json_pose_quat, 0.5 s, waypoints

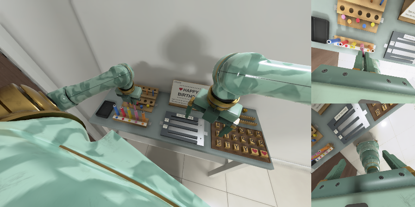R 348 25 1130, 0 0 -100, 0 -100 0, 110. L 339 369 1003, 16 6 -99, 35 -94 0, 7. Base. Camera 93 45 1488, 50 36 -79, 59 -81 0
{"right": {"position": [0.348, 0.025, 1.130], "rotation": [0.000, 1.000, 0.000, 0.000], "gripper": 0.110}, "left": {"position": [0.339, 0.369, 1.003], "rotation": [0.016, -0.980, -0.178, -0.085], "gripper": 0.007}, "base": [0.000, 0.000, 0.000]}

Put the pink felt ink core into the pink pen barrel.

{"right": {"position": [0.348, 0.026, 1.130]}, "left": {"position": [0.340, 0.367, 0.957]}}
